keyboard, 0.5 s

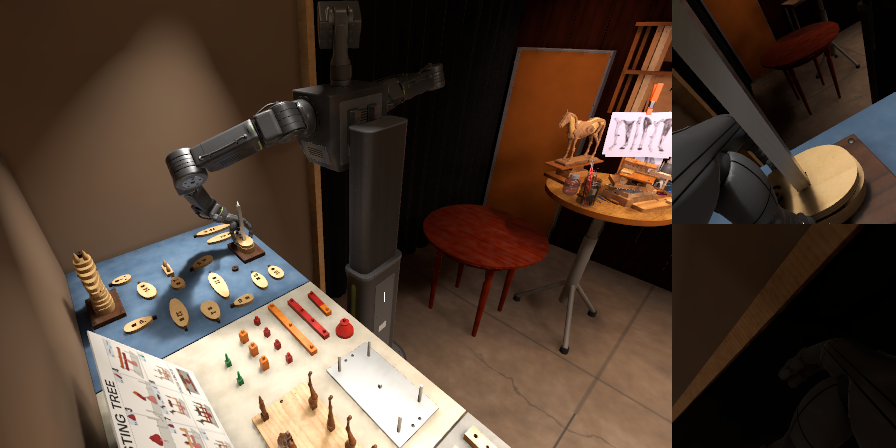R 43 456 1671, 0 100 0, -84 0 55, 65, tips 12 0 104, 20 78 105, 6 78 106, -8 34 56, -18 33 50. L -377 732 1145, 19 97 -18, -74 2 -67, 48, tips 12 -7 105, 20 -68 105, 5 -67 105, -8 -36 47, -19 -35 43. Base. Camera 789, -1 51 86, 100 2 0

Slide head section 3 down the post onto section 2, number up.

L> w1 z16 thumb 0 9 0 index 0 -8 0 middle 0 -9 0 ring 0 2 3 little 0 0 1
